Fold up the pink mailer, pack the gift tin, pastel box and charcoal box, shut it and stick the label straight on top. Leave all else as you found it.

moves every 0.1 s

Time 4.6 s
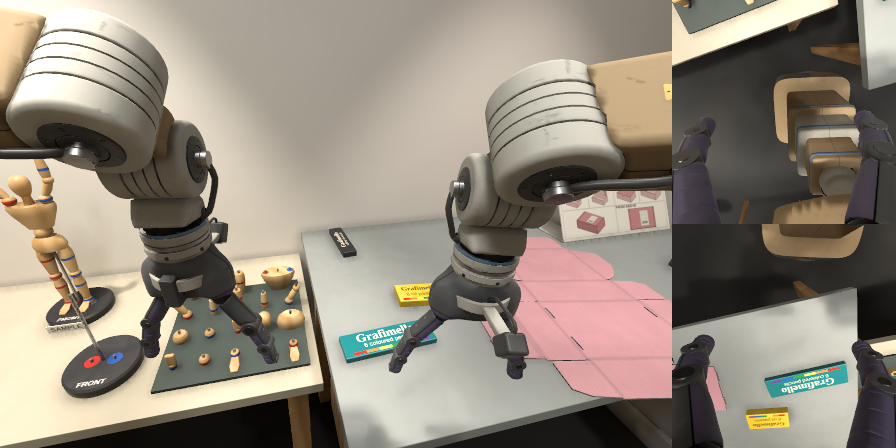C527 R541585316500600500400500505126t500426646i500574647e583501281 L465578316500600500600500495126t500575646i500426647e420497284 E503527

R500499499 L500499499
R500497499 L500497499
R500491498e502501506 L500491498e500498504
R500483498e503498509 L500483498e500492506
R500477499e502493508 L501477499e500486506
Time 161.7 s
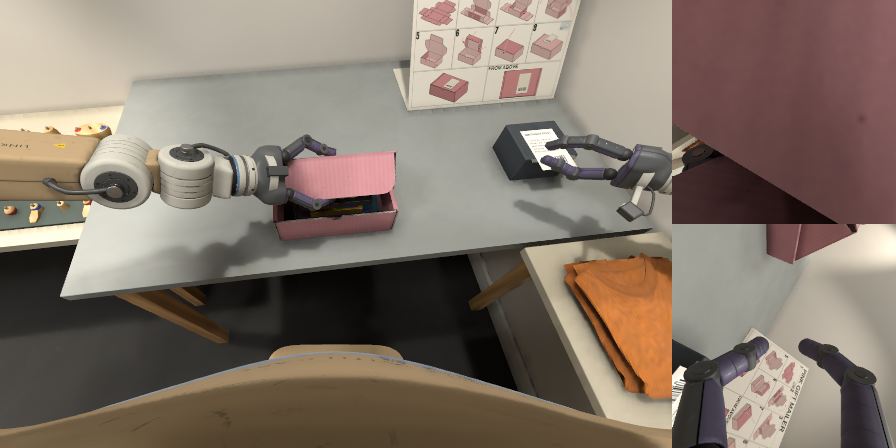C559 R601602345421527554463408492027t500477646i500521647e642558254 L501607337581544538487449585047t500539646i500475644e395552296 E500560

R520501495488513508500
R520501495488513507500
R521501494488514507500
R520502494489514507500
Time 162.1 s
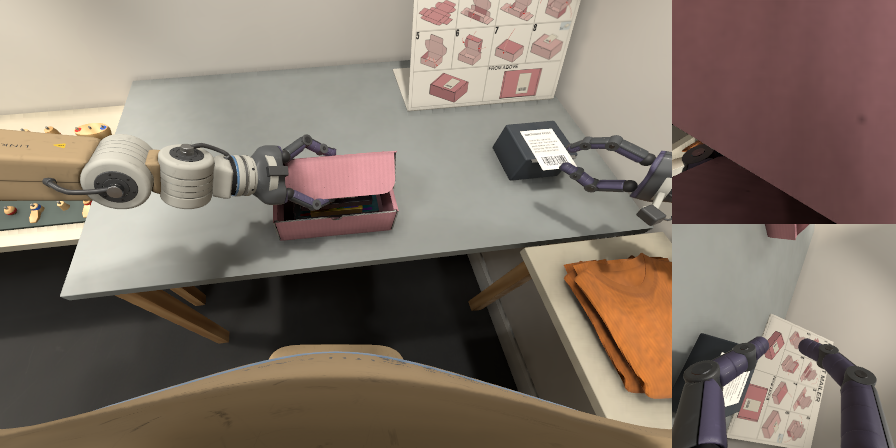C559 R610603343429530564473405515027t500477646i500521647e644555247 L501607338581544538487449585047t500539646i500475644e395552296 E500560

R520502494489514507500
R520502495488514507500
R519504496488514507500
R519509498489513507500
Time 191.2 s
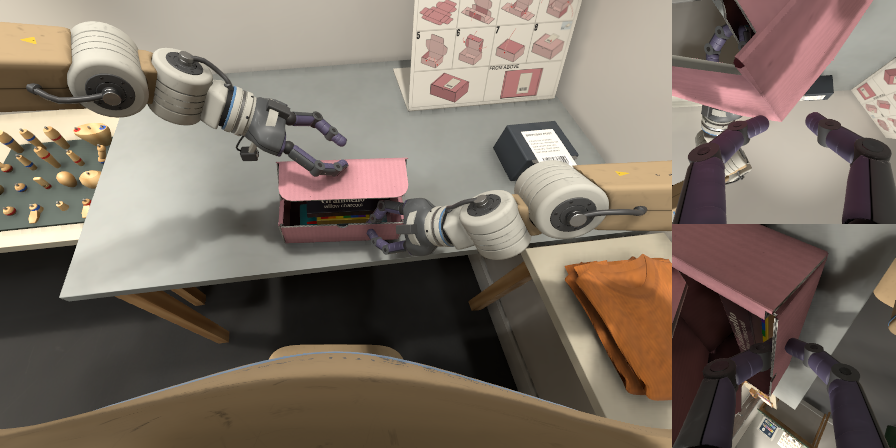C560 R521628321445574539510552415000t500492646i500508647e615559292 L505594337584553506495498600035t500529646i500476645e403534301 E500560

L500503499511500500500i500491502
L500506500511500500500
L500510503509500500500
L499513506
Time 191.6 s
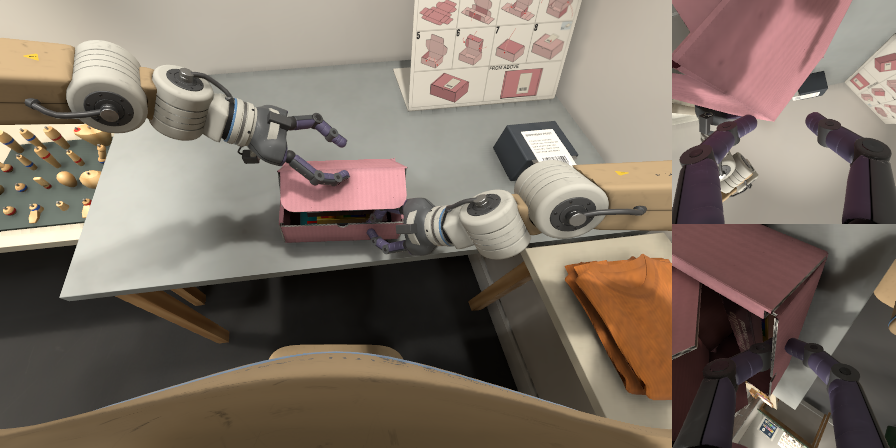C560 R521628322445574539510552415000t500492646i500508647e615559292 L505596337585552513495484599046t500529646i500465647e402535301 E500560

L499514508498500500500i500504500
L499513508494500501500i500507500
L499510506i500510499
Li500513499
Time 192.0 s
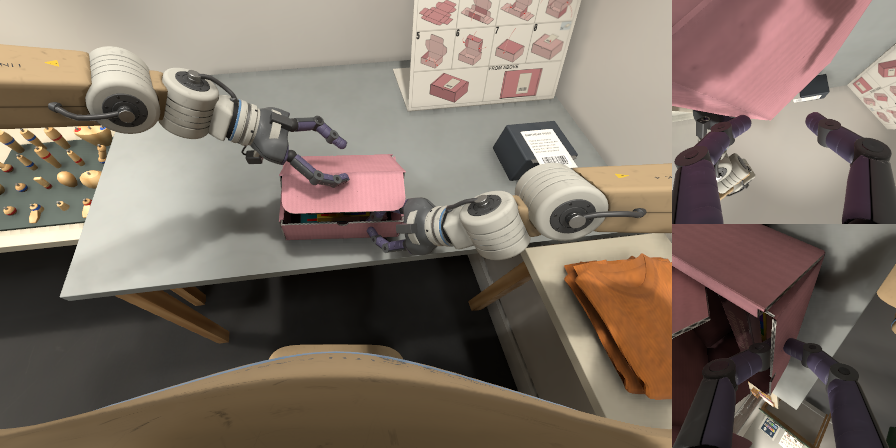C560 R521628322445573540509553416000t500491646i500507646e615560292 L505599340585552509496489599052t500529646i500460647e404538302 E500560

Li500516499
Li500519498
Li500521498
Li500523497
Rt500518491i500479488 Li500524496
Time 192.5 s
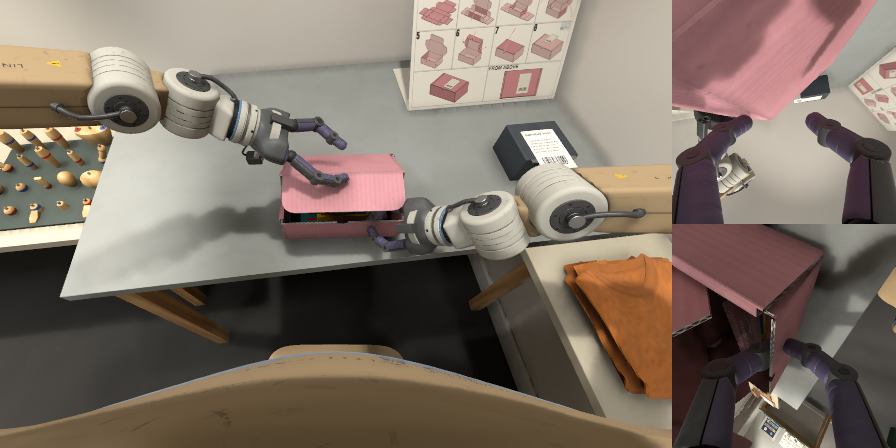C560 R521628323445573540509553416000t500490647i500506646e615560292 L505599340585552508497490599049t500529646i500463648e404538302 E500560

Li500524496
Li500525495
L499504503502498502500i500526495
Rt500517491i500482490 Li500526494
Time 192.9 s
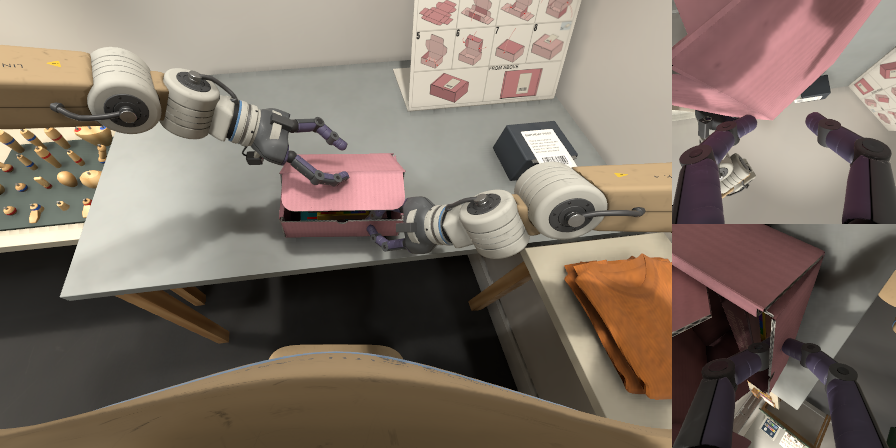C560 R521628323445573540509553416000t500490647i500505646e615559292 L505599339585552508497490599044t500529646i500468647e404538302 E500560

Rt500508496i500492496 L498500504i500524494
Rt500499500i500501500 L498493503
R500498496t500498500i500503500 L499483502
R500497496t500497499i500506500 L499477501i500512496
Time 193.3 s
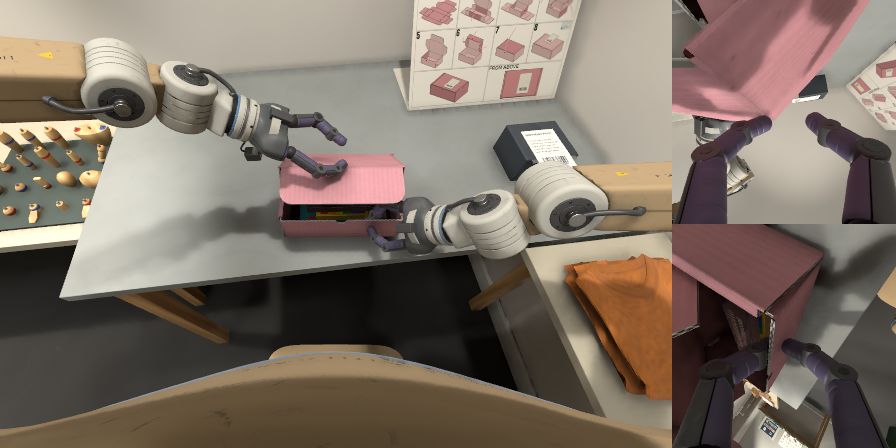C560 R521627322445573540510553416003t500486648i500506646e615559292 L505596340584553510496489599029t500529646i500483644e403536301 E500560

Rt500490499i500514501 L495470503497500500500i500506498e497479498
R500496498t500489498i500513501 L491460506493500499500i500498501
R501482499503501501500t500492499 L486456511488500500500i500490503
R502462501508503502500t500499499i500505500 L484458513485500500500i500485504
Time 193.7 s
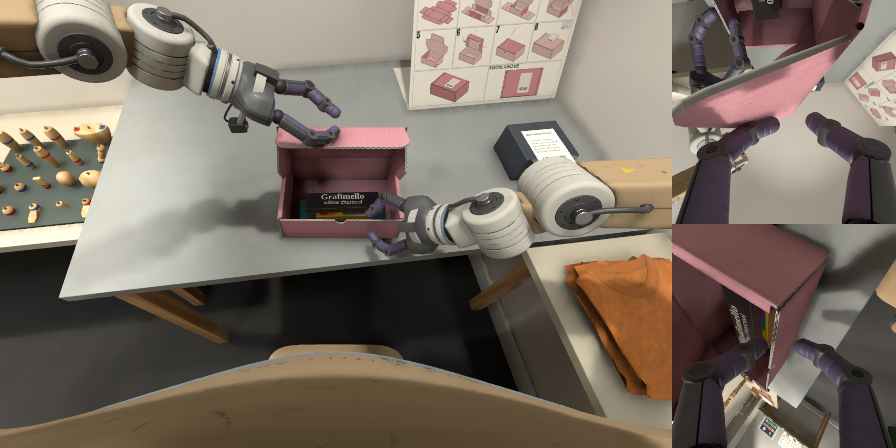C560 R521626321445573540510553416025t500477646i500518646e615557292 L502584342585553507495496600023t500529646i500488643e402527300 E500560

R503454500514500504500t500503500 L488470510489500499500i500486504
R503455499520494505500e524497481 L494486504495500499500i500490502
R503459501523490506500
R503459505525488506500
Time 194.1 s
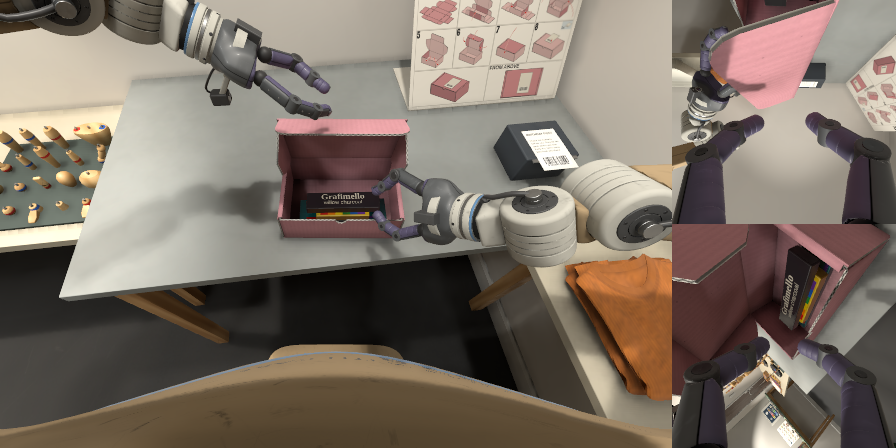C560 R522605322437557553510574433026t500478646i500521646e624555286 L498574346585553500495509599039t500529646i500473647e402524299 E500560

R502459511525488506500
R501459516525488507500
R500459519526488507500
R500460520525488507500
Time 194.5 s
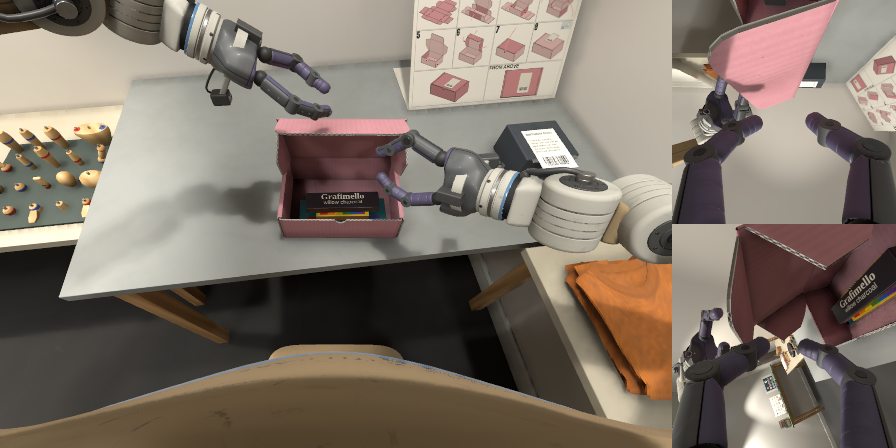C560 R522588328424531557511593465026t500479646i500521646e631557277 L498574346585553500495509600040t500529646i500472647e402524300 E500560

R500471514518492505500
R500485506 L500498498
R500496500502499501500
hold
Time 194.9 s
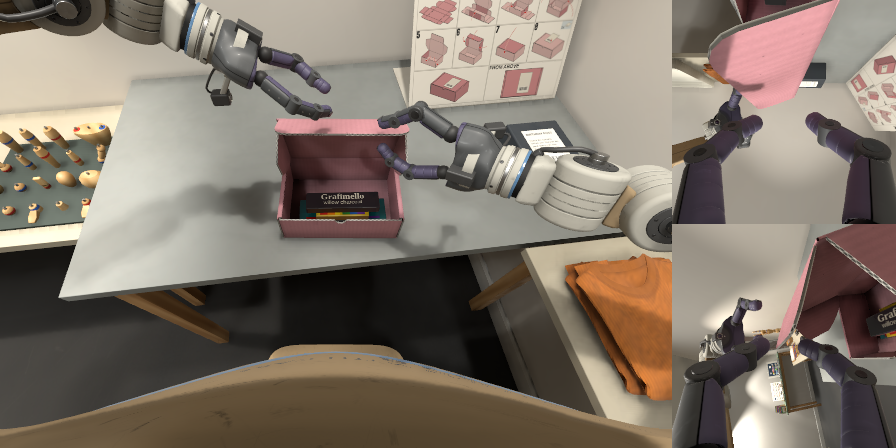C560 R522580332418519555509598481026t500479646i500521646e632556275 L498574345585553500495509600040t500529646i500472647e402524299 E500560

hold
hold
R499499499
hold
R498499499
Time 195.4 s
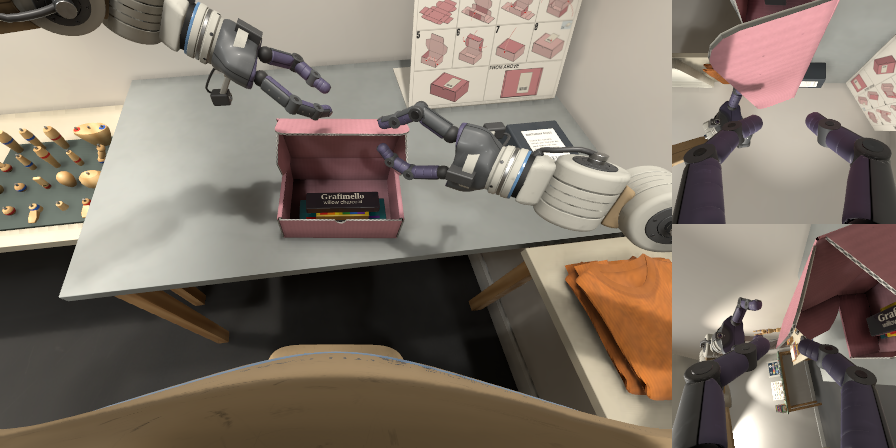C560 R522580332418518554509598481026t500479646i500521646e632557275 L498574346585553500495509600040t500529646i500472647e402524300 E500560

hold
hold
R487500503489504502500t500502500i500498500
R474502508479507504500t500504500i500496500e478493531
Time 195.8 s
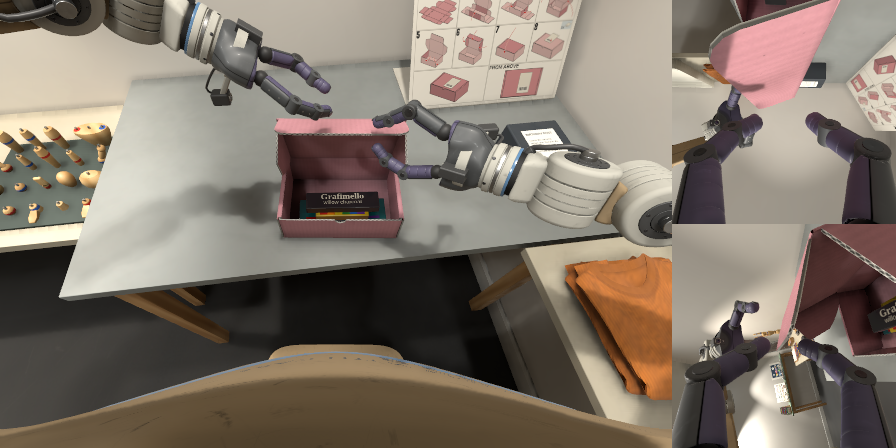C560 R518581334420522555506595471024t500480646i500520646e630557278 L498574346585553500495508600040t500529646i500472647e402524300 E500560

R468504514483505503500t500504500i500496500e471497534
R472505516t500504500i500496500e474502526
R483504509t500504500i500496500
Rt500504500i500496500
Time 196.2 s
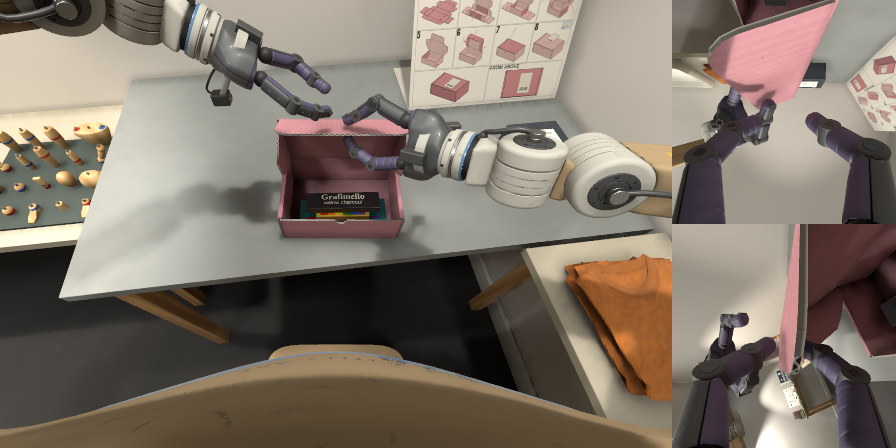C560 R509583338421527555504592461014t500485646i500515646e621557288 L498574345585553500495509600040t500529646i500472647e402524299 E500560

Rt500504500i500496500
Rt500504500i500496500
R500499499t500504500i500495500
Rt500504500i500495500
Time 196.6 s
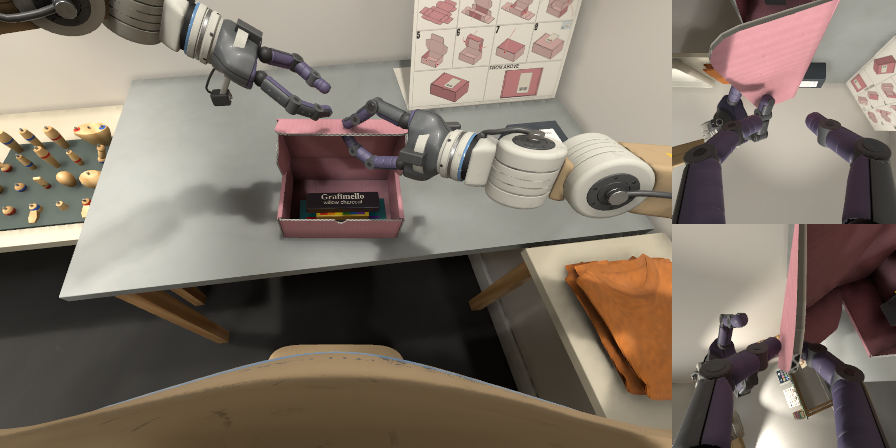C560 R509583339421527555504592461005t500489646i500511646e620557288 L498574345585553500495509600040t500529646i500472647e402524299 E500560

Rt500504500i500495500
R500498500t500504500i500495500
R500495509497500500500t500503499i500495498
R500493518495500499500t500510495i500484492
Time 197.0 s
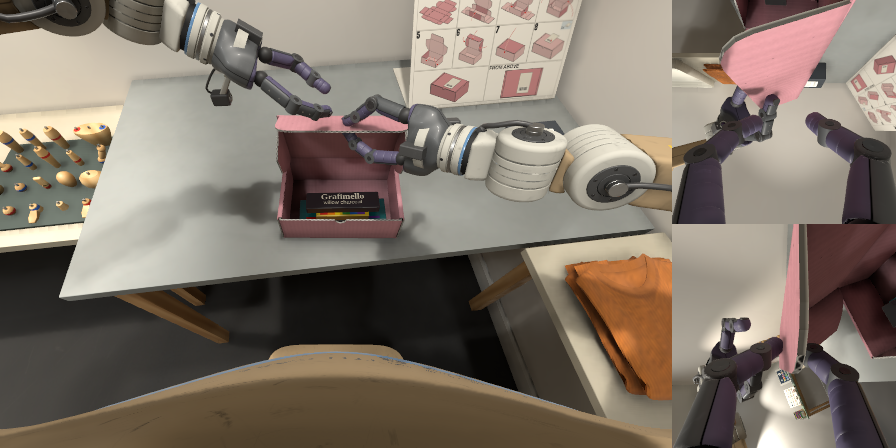C560 R509582341421528554504591459000t500492646i500508647e620556289 L498574345585553500495509600040t500529646i500472647e402524300 E500560

R500496521500500498500t500517490i500474484
R500502518507499497500t500520489i500471482
R501508512514498496500t500520489
R501512506519498496500
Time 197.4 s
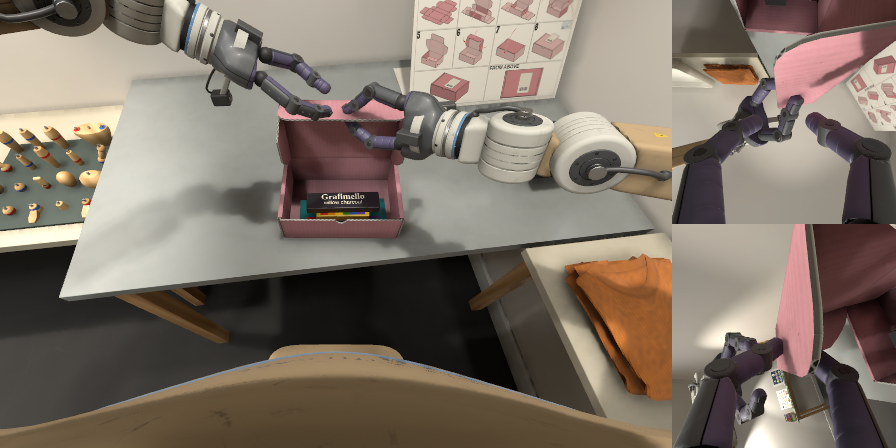C560 R509584348421525556509595470000t500493645i500507646e618556291 L498574345585553500495509600040t500529646i500472647e402524299 E500560

R501515504521499496500
R501516502521500496500 L500499499
R500515501521500496500
R500515500522500496500
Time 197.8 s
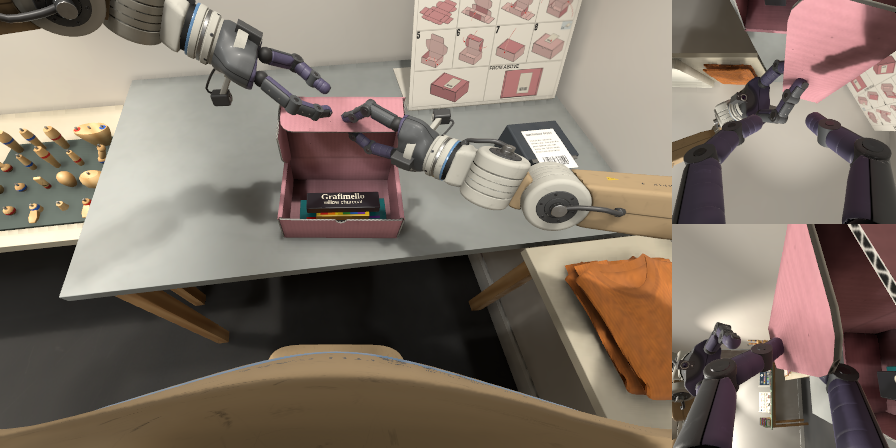C560 R509589350421511560514599500000t500493645i500507646e616565288 L498574346585553500495509600040t500529646i500472647e402524300 E500560

R500514500522500497500
R500514501520500497500e488518497
R501509500513500498500
hold
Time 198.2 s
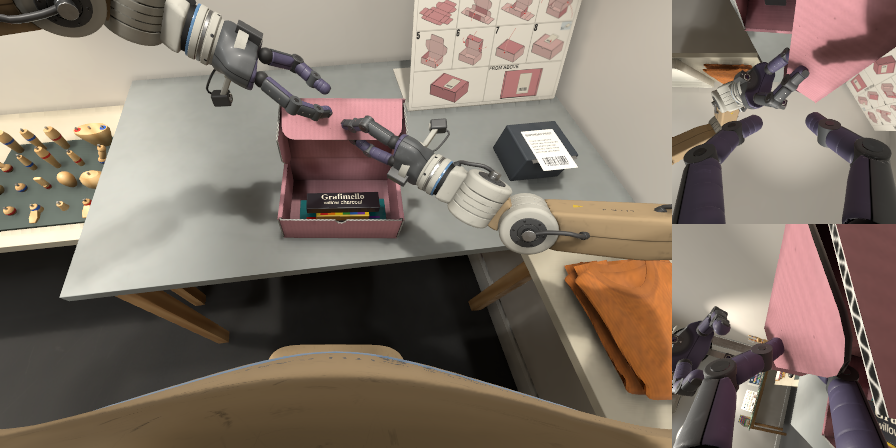C560 R509593350421499561516596523000t500493645i500507646e612572287 L498574346585553500495509600040t500529646i500472647e402524300 E500560

R500502499
hold
L500499500499501500500
L500502509493501500500
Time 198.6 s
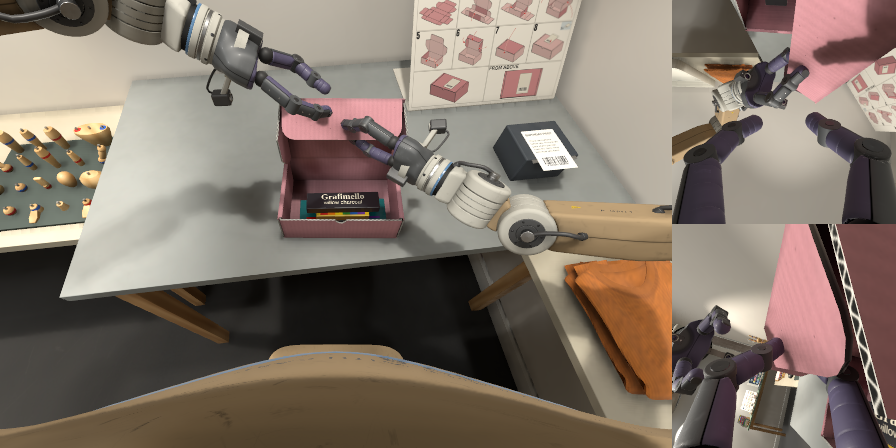C560 R509593351421499561516596523000t500493645i500507646e612573287 L498574346585553498496510599040t500529646i500472647e403524300 E500560

L500505518487502500500
L501507522484502500500
L501508522484502500500
L501513520486502500500
